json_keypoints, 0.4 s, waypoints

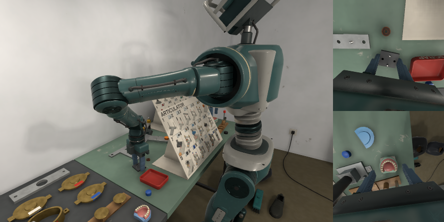R 293 -455 63, -1 0 -100, -5 -100 1, 74. L 369 256 13, -1 0 -100, -97 24 1, 47. Base. Camera -141 768 510, 54 -78 -32, -82 -57 -1
{"right": {"points": [294.3, -454.5, 183.0, 295.3, -407.9, 62.8, 290.4, -502.2, 63.3]}, "left": {"points": [370.5, 256.1, 133.4, 336.5, 264.4, 13.8, 401.3, 248.3, 12.9]}, "base": [0.0, 0.0, 0.000]}

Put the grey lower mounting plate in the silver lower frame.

{"right": {"points": [294.7, -454.3, 183.3, 296.0, -407.8, 63.0, 291.0, -502.1, 63.6]}, "left": {"points": [371.1, 253.2, 184.1, 342.3, 260.4, 64.4, 397.3, 246.2, 63.8]}, "base": [-0.2, 0.2, 0.000]}
